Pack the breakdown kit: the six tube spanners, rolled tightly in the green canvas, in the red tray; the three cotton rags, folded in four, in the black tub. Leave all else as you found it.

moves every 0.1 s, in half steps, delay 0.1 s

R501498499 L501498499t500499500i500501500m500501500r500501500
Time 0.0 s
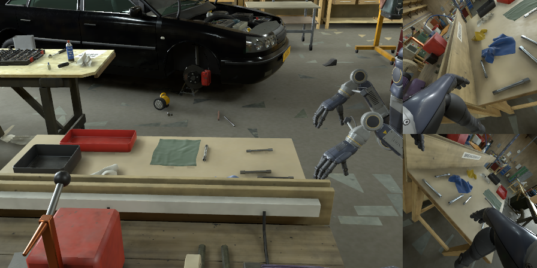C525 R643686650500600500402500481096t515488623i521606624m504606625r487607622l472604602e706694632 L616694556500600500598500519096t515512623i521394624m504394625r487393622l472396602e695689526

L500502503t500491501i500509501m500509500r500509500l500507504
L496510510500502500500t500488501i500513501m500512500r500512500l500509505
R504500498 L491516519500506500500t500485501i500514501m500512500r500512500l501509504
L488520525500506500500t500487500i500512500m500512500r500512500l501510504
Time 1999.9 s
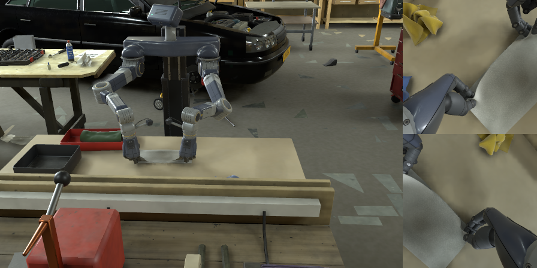C525 R423733663500580560515559421000t516540625i523553625m507552627r490543556l478542551e377669720 L481733663508580559524441577000t516459624i524450626m506452626r490457556l478458551e524692718

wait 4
R500500503
hold
hold
hold
R499496504t502524489i498492496m498487492r500500501 L502498504t502478490i496513494m499510493
R499494507t500510495i499500499m499498496r500498503l500499501 L502496507t500492496i499500499m500499497r500502504l500501501
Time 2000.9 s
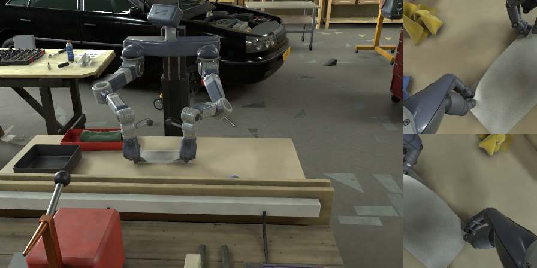C525 R423733663500580560515559421000t516540625i523553625m507552627r490543556l478542551e377669720 L481733663508580559524441577000t516459624i524450626m506452626r490457556l478458551e524693718

R499494507t499493499i500509500m499510498r500498505l500499504 L502494507t499508500i499489500m501486500r500503508l500501504
R499494507t498487500i501512501m499515500r500498508l501498505 L502494507t499515501i499487500m501483500r500501506l501502505
R499494507t499485501i501512501m499514501 L503494508t498517502i499486499m500483501r500500503
R500494508t500491501i501505501m500507501r500500504l500500502 L502494510t499510500i499492499m500492500r500500502
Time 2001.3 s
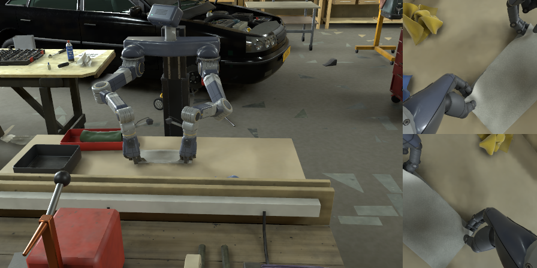C525 R423732664500580560515559421016t515532624i524564625m507564625r490540563l478540555e376669721 L481732664508581559524441577014t515468624i524438626m506438625r490459563l478460555e525693718

R500494508t500497500i500501500m500501500r500500502l500500502 L500496508t500503500i499497500r500500502l500500502
R499496507m500499500 L502496507r500500502
Rl500500502 Lt500499500r500500502l500500502
R499498504
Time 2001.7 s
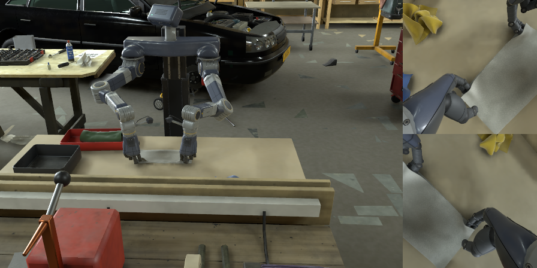C525 R423731665500580560515559421025t515527624i524566625m506567626r490540566l478540558e375669721 L482731665508580559524441577025t515474624i523433626m506433625r490459565l478460558e526694719

Lm500501500l501500501
Rl501499501 Ll501500501
hold
hold
R500498497 L501498496
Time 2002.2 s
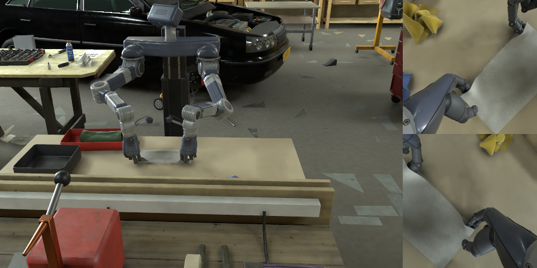C525 R423731666500580560515559421024t515527624i524566625m506567626r490540566l479539559e375669721 L482731665508580559524441577024t515473624i523433626m506434625r490459566l479461559e526694719

R498498490 L500498489e495482490
R498496485 L499496483
R498494482 L501496479
R499492483497498500500 L499494477497500500500
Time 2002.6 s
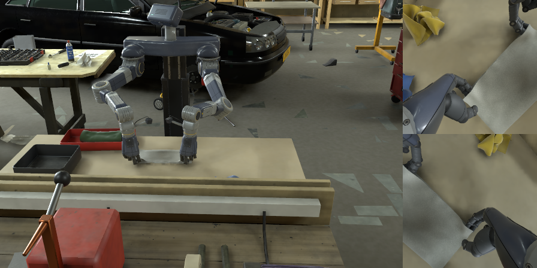C525 R422730662500580560515559421024t515527624i524566625m506567626r490540566l479539559e378668720 L482731661508580559524441577024t515473624i523433626m506434625r490459566l479461559e524690716

R499490483493498502500 L501490479494502500500
R499484486487498502500 L499482483487504499500
R500480489480496504500 L498478487480504501500
R498478490478496504500 L500478492477504501500
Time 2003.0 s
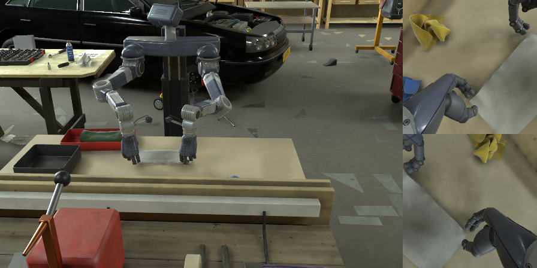C525 R422728658497585552516552416024t515527624i524566625m506567626r490540566l479539559e377666720 L482728657509585551526448581024t515473624i523433626m506434625r490459566l479461559e524688716

R500476492478496504500e478480507 L500476494479504499500
R501474496478496504500e476480508 L498474496479504499500
R501474499479494502500 L501474499477506501500
R502474504482490499500 L503474503480510504500
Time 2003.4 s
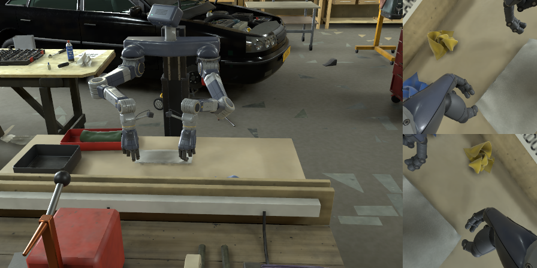C525 R422723656493593537518538409024t515527624i524566625m506567626r490540566l479539559e371663722 L482723655511593536529462588024t515473624i523433626m506434625r490459566l479461559e529691718

R502474510484488496500 L505474510485512505500
R501474514486486495500 L505474513487514505500
R499476516486486495500 L505476515489514506500
R501476514486486495500 L505476515488514508500
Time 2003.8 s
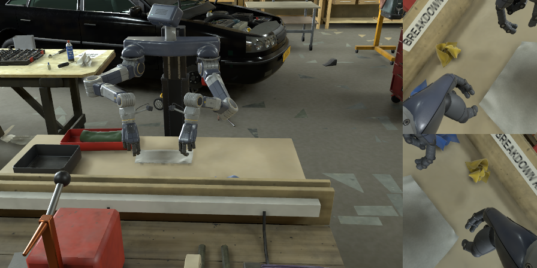C525 R422718657493597525528526408024t515527624i524566625m506567626r490540566l479539559e364662726 L482718656510596525539473588024t515473624i523433626m506434625r490459566l479461559e533694721

R501476514487488496500 L506476514488512508500
R502476515487488496500 L506476514487512505500
R499476516488486495500 L505476515487514505500
R499478516488486495500 L506476514489512506500e520504513
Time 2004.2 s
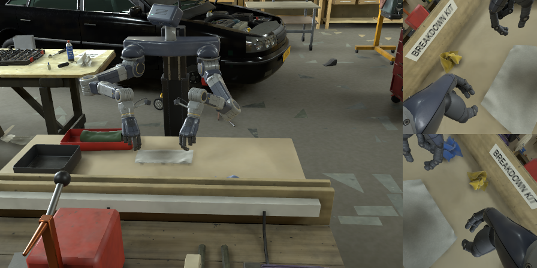C525 R422713660494599515538516409024t515527624i524566625m506567626r490540566l479539559e358663731 L484713659508599514549484586024t515473624i523433626m506434625r490459566l479461559e537696724

R501480514488488495500 L505478513489510506500
R502484510491492498500 L503484511492510503500
R500490506496496499500 L503490508494506503500
R500494503
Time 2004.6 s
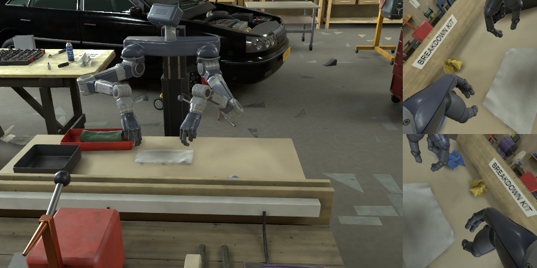C525 R422709661496600508544509411024t515527624i524566625m506567626r490540566l479539559e355663734 L484709660505600507555491583024t515473624i523433626m506434625r490459566l479461559e540697727

R500498503499498499500
Re501496499
R500498503500500500500
R500498503
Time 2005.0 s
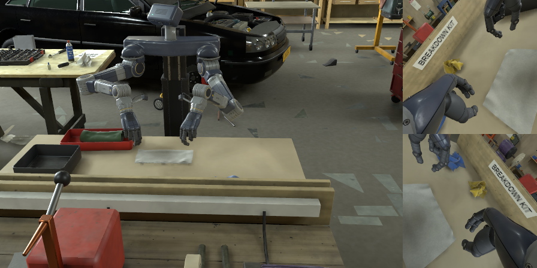C525 R422709661496600507545508411024t515527624i524566625m506567626r490540566l479539559e354663734 L484709660505600507555491583024t515473624i523433626m506434625r490459566l479461559e540697727

hold
hold
R506502503497492500500t500494500i500506500m500506500 L493500510499510501500t500506500i500495500m500494500
R514502505497482500500 L485502522497520500500
R521504506496474499500 L479504532494526500500
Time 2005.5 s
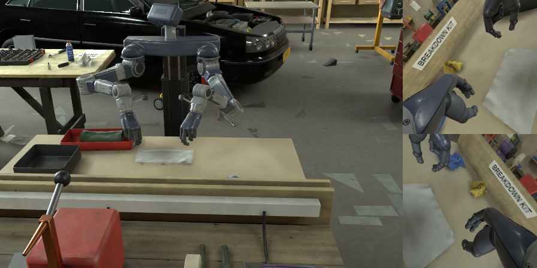C525 R423710662496600506549508413031t515524624i524570625m506570626r490540566l479539559e355664734 L483709661504600506559492580030t515476624i523431626m506431625r490459566l479461559e540698728

R526506505493470499500 L473506538493530502500
R526506505493468499500 L470506538494534503500
R527506506494466500500 L470506538496534502500
R527506506494466500500e511508491 L472506539494534500500
